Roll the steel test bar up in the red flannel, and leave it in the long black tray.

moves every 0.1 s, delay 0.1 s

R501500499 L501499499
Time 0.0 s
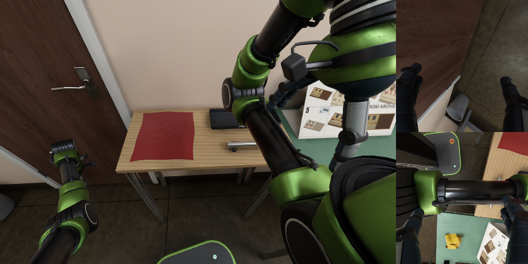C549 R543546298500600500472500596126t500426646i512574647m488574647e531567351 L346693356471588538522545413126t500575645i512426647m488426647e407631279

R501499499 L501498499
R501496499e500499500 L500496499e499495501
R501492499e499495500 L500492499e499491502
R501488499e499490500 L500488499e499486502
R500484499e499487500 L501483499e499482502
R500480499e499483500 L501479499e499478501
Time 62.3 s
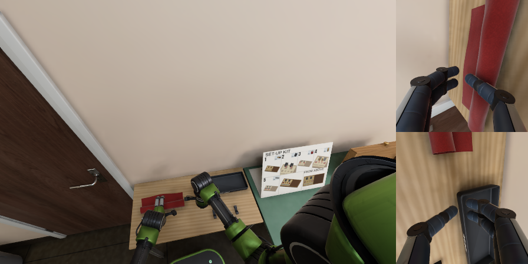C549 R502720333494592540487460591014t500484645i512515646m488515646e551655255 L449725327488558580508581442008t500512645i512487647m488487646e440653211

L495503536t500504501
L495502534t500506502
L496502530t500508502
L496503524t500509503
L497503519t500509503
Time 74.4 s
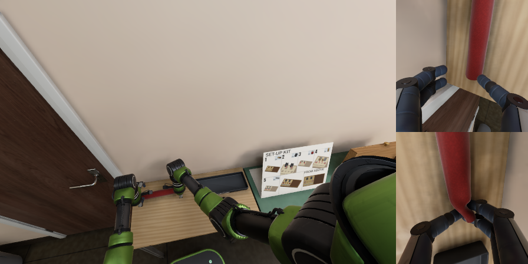C549 R472733347496597524483476595000t500496639i512510644m488506643e524647288 L420721336496589546514546412050t500534646i512467647m488467646e439654242

L497501494493500501500
Rt500514493i500483493
hold
hold
Rm500488494
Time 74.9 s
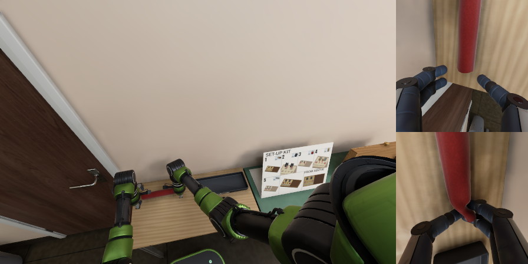C549 R472733347496597524483476595000t500496640i512510645m488506643e524647287 L418722333495593536514536408050t500534646i512467647m488467646e438653246

L500500500
hold
L501502501499500500500t500499500i500502500m500501500
L502506503496499499500t500493499i500506499m500505500
L504511505493498499500t500498500i500502500m500501500
L504515506491496499500t500492498i500506498m500506499
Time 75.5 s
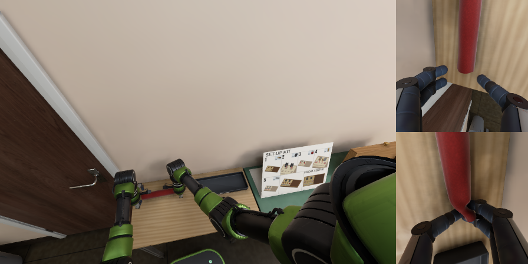C549 R472733347496597524483476595000t500496640i512510645m488506643e524647288 L418723334495594535514535407047t500533645i512469647m488468646e438652248

L504517506491496499500t500501500i500499500m500501500
L503517505492497499500m500500501
L503515504494498499500t500503501m500498501
L502512503m500499500
L501508501
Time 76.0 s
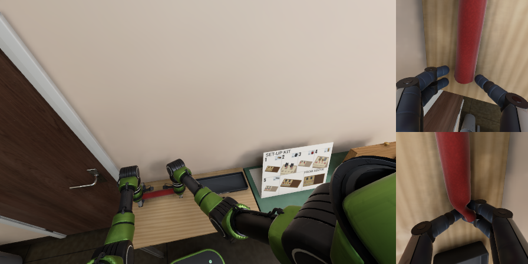C549 R472733347496597524483476595000t500496640i512510645m488506643e524647287 L420729336495597524518525405043t500530645i512471646m488471647e436649258

hold
L501502499
hold
Lt500499500i500501500m500501500
Lt500491499i500507499m500507499
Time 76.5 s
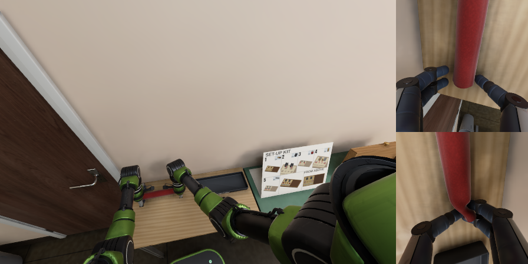C549 R472733347496597524483476595000t500496640i512510645m488506643e524647288 L420732337496598522519522404043t500530645i512470646m488470646e436649260

L501502500t500482495i500514497m500514497
Lt500474490i500521494m500521494
Lt500504502i500498501m500498501
Lt500513505
Lt500518506i500491502
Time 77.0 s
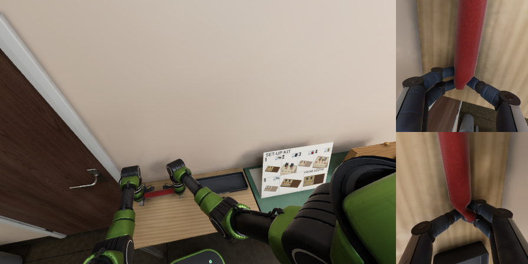C549 R473733347496597524483476596000t500496640i512510645m488506643e524647287 L420733337496597522519522404013t500513640i512481645m488486643e436648260

Li500496501m500495501
hold
Lt500499501i500505500m500504500
L500502498t500497500
Lt500498500i500502500m500501500
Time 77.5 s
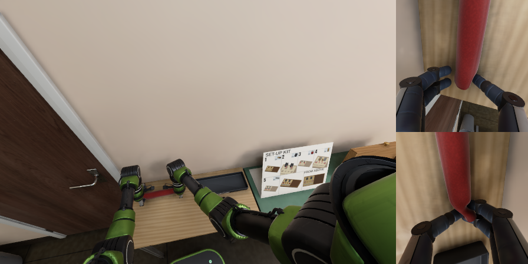C549 R472733347496597524483476595000t500496640i512510645m488506643e524647287 L420732337496597522519522404032t500525645i512476647m488476646e436649260

L500502499t500491497i500506498m500506498
Lt500486495i500510497m500510497
Lt500487495i500510497m500510497
Rt500515492 Lt500495499i500505499m500504499
Lt500500501i500503500m500500501
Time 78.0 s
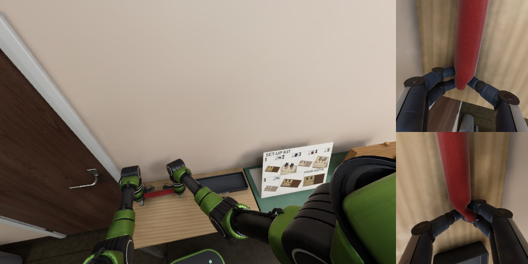C549 R473733347496597524483476596000t500496640i512510645m488506643e524647287 L420733337496597522519522404011t500513641i512482645m488486644e436648260

Lt500495499i500508498m500504499
Ri500482492m500487494 L501500499t500486495i500514496m500510497
L501501499t500481491i500518493m500515494
L501502499t500483492i500518493m500513495
L501502499t500488494i500515494m500511496
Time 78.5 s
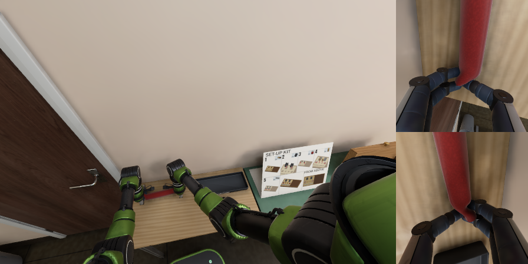C549 R473733347496597524483476595000t500496640i512510645m488506644e524647287 L420733337496597522519523404000t500503638i512491643m488494642e436649260

L501502499
Lt500489495
Li500515494m500510496
Lt500488494
Li500516494m500510496
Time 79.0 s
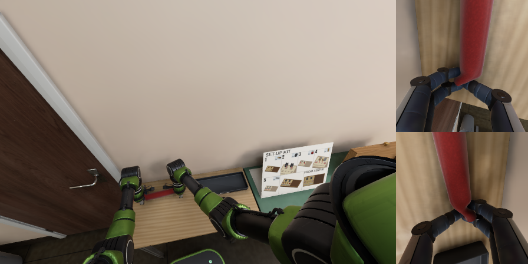C549 R473733347496597524483476595000t500496640i512510645m488506644e524647287 L420733337496597522519523404000t500502639i512491644m488496642e436648260

Lt500488493
Lt500487493m500510495
Li500517493m500511495
hold
R501497498501500500500 L501497498501500500500
R501492498503500501500 L501492498503500501500
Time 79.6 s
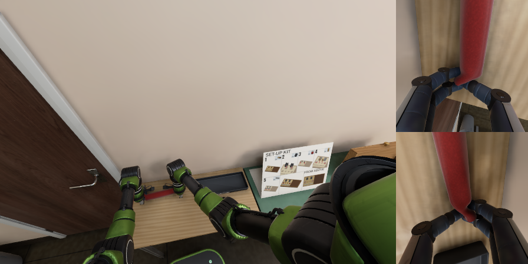C549 R473733347496597524483476595000t500496640i512510645m488506644e524647287 L420733337496597522519523404000t500502640i512491645m488497643e436648261

R501485497505499501500 L501486497505500501500t500486492
R501479497506499501500 L501479497507500502500i500517492
R501476497507499501500 L501475496508500502500m500511495
R501474497508499502500 L501474497509500502500i500517492
R501475497508499502500 L501475497509500502500
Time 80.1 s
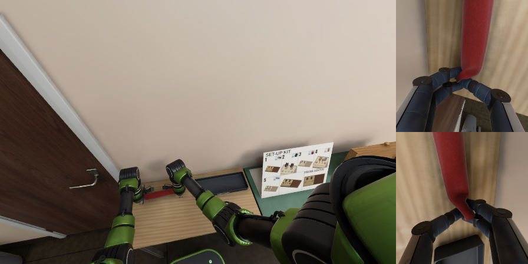C549 R473728346495595529482470594000t500496640i512510645m488505644e528649282 L420728336494596529519529406000t500502640i512492645m488497643e437651254

R501476497507499502500 L501478498508500502500t500485492m500511494
R501482498505500501500 L501482497506500501500
L501488498i500517491
R501494499502500500500 Li500518491m500512494
L500497500
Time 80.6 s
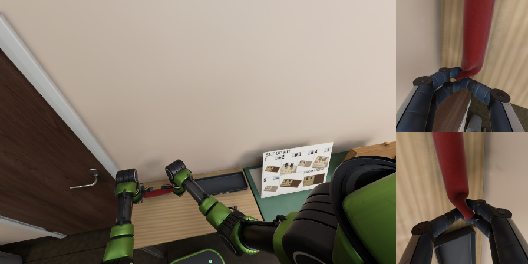C549 R473720346493592537482462591000t500496640i512510645m488505644e531651277 L420720336493592538518538409000t500502640i512492645m488498643e439653246

Lt500485491
hold
R501499499 Lt500484491
hold
R504498499 L503497499501500500500
R510494501501500501500 L510494500502500498500i500519491
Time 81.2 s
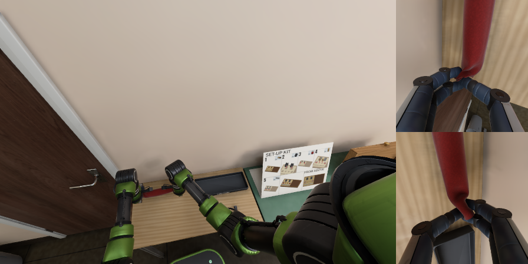C549 R473720346493592538482461590000t500496640i512510645m488505644e532652277 L420720336493592538518539410000t500502641i512492646m488498643e439653246

R520491502502500501500 L519491502503500496500
R530488504503501501500 L530488503505500494500
R540487505505501501500 L540487505506500492500
R550487506506501501500 L550487506508500490500
R558489507506501501500 L557489508508501490500
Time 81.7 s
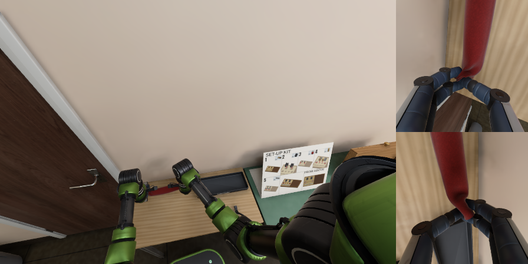C549 R482716348492591542483458589000t500496640i512509645m488505644e537653273 L430717337499590543521542412000t500502641i512492646m488498643e440653244

R564493509 L563492509506501492500
R567496510503501500500 L567496510
R568498511 L569497511
R568498510 L569498511501500498500
R568498510 L569499510
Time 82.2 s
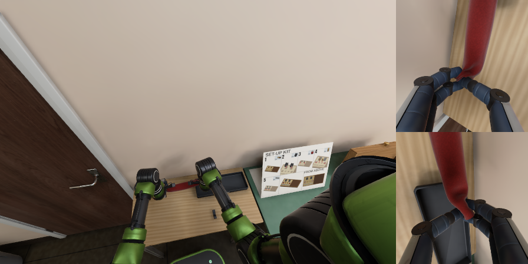C549 R508715352491588546484453587000t500496640i512509645m488505644e546655264 L455715342506587549523546414000t500502641i512492646m488498643e443653243

R567498510 L569498511
R567498509 L569499510
R565498509 L567498510
R562499509m500487494 L564499509
R558500508 L559499509
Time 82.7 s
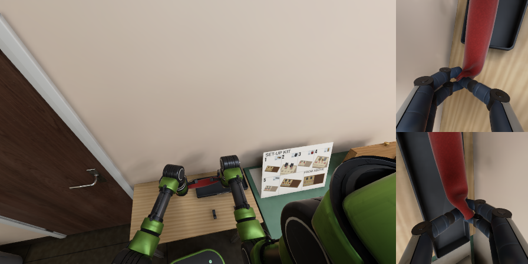C549 R535714357491588546484453587000t500496640i512509645m488505644e548655260 L482715347506587549524546415000t500502641i512492646m488498643e449651251

R552500507i500482491 L554500508
R547500506t500516491 L547500507
R540501505 L541501505
R534501504 L535501504
R528501503 L529501503
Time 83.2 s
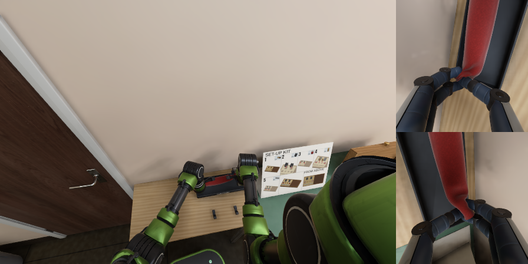C549 R555716360491588546484453587000t500496641i512509645m488505644e548655263 L502716350506587549524546415000t500502641i512492646m488498643e457647260

R521500502 L521500502
R512500501 L512499501
hold
R501498499
hold
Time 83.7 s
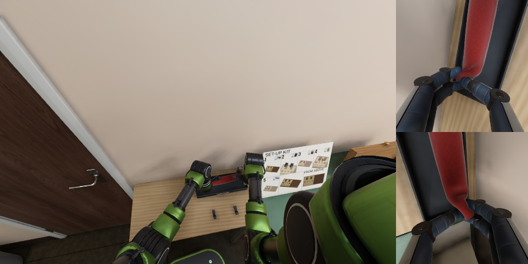C549 R562716361492588546484453587000t500496641i512509645m488505644e549655265 L509717352506587549524546415000t500502641i512492646m488498643e461645264

hold
hold
hold
R499497498
hold
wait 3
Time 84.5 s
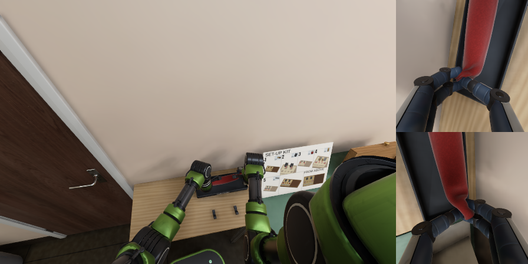C549 R562716361492588546484453587000t500496641i512509645m488505644e549655265 L509716352507587549524546415000t500502641i512492646m488498643e462645264

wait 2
R500506498498500500500 L499506499498500500500
R500515497495500499500 L499514499495501499500
R499523498492500499500 L499523500492502498500
R499526499489500498500 L499527500489503498500
R499525500488500498500 L499526500488502498500
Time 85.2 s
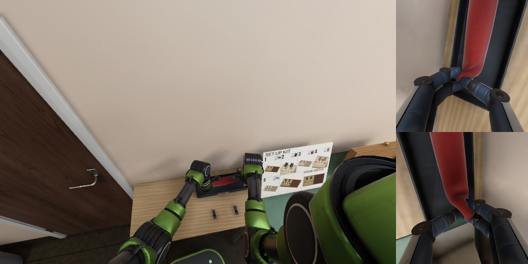C549 R562720361493590542484457589000t500496641i512509645m488505644e549654268 L509720352508589545523542413000t500502641i512492646m488498643e463643267

R499523499489500498500 L498523500489502498500
R499518499491500498500 L499518499491502498500
R499514498493500499500t500516492 L499514498493502498500
Rt500508496i500489495m500494497 Lt500492496i500512494m500505497
R498505497497500500500t500494502i500501499m500506501 L499504496t500508502i500498499m500492502
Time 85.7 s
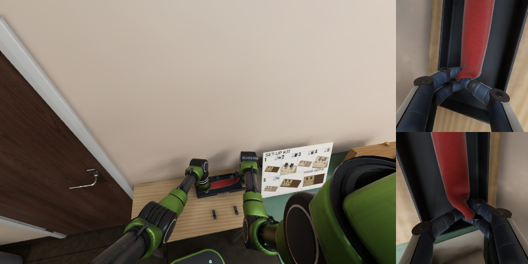C549 R562730361495596529483471594000t500496641i512510645m488505644e550653277 L509730352512594531522528407000t500501641i512491646m488498643e467634280

Rt500483504i500510501m500515502 Lt500519505i500489501m500483503
Rt500481505i500511501m500516503 Lt500522505i500487501m500483503
Rt500484504i500512502 Lt500521504i500488501
R499499498t500494502i500506501m500505501 Lt500516502i500495500
Ri500502500 L499500497t500512502m500498500
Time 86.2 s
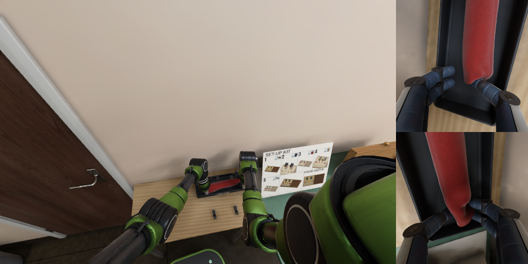C549 R562731361495596527483473595025t500479645i512521647m488521647e550653278 L509731352512595530521527406024t500520645i512479647m488480647e467633282

Rt500498500i500499500 L499501497t500510502
hold
Lt500507502
R501498499 L497501496t500506502
R502496500t500494501i500503500m500503500 L496498496t500509501i500496500m500496500
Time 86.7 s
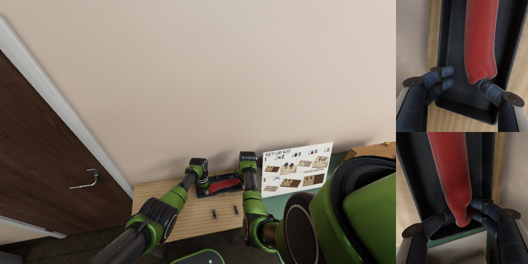C549 R562731361495596527483473595025t500479645i512521647m488521647e550653279 L510730353512595530521527406029t500525645i512479646m488479647e467632283

R504492500501500500500t500492501i500504500m500504500 L494496496501499501500t500509501
R505489500502500500500 L494492496502499501500i500497500
R505483498504500500500t500498500 L494485495503499502500
R504477495505500501500t500501500 L496478492504500504500t500502500
R503471487506500501500t500502500 L499471486506500506500t500495499
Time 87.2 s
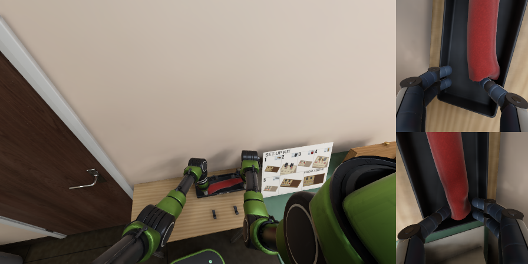C549 R564727361495596529483471594036t500472646i512525647m488525647e550653277 L508727351511594532522529407041t500533646i512475647m488475647e465636278

R503468479508500501500t500498500i500504500m500504500 L501469478507500508500t500499499i500494500m500493500
R504470471508500501500t500489500i500512500m500512500 L503470470507499509500t500508499i500485500m500485500
R505474465509500501500t500481500i500520500m500520500 L504474465507499509500t500518500i500478500m500478500
R504479465508500501500t500475500i500525500m500525500 L505479464507499509500t500524500i500474500m500474500
R504482467507500501500t500477500i500523500m500523500 L504482467506499508500t500520500i500479500m500479500
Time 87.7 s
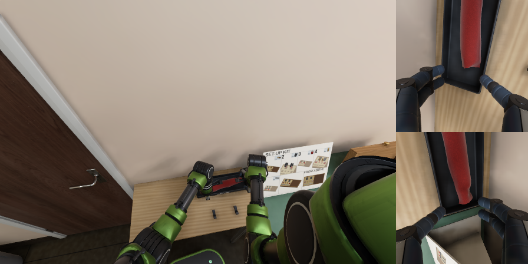C549 R565716352493592539484461590062t500460646i512539647m488539647e549655263 L508716342500592540518539410067t500543646i512459647m488459647e462645263

R503485472506500501500t500485499i500515499 L504485471506499507500
R503487476505500501500m500508499 L503488476504499506500
R502491483 L502492483
L501495491502500502500
R500498496501500500500
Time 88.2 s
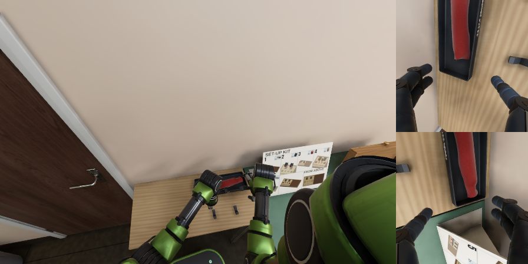C549 R567710343492589546485454587100t500441645i512557646m488558647e545654250 L510711333492589546516546413099t500559646i512443647m488442647e461649253

hold
L499499499500500500500
hold
hold
hold
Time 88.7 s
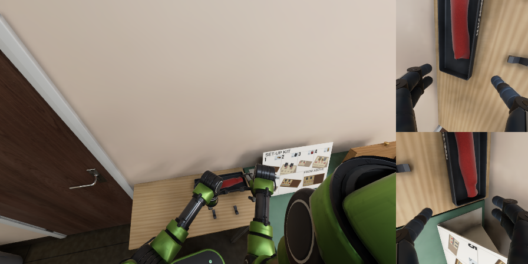C549 R567710342492588546485453587100t500441645i512558646m488558647e545654248 L510711332492588546515547413099t500559646i512442647m488442647e461649252

hold
hold
hold
hold
hold
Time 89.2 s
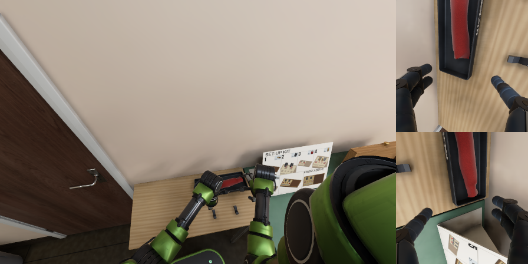C549 R567710342492588546485453587100t500441645i512558646m488558647e545654248 L510711332492588546515547413099t500559646i512442647m488442647e461649252

done
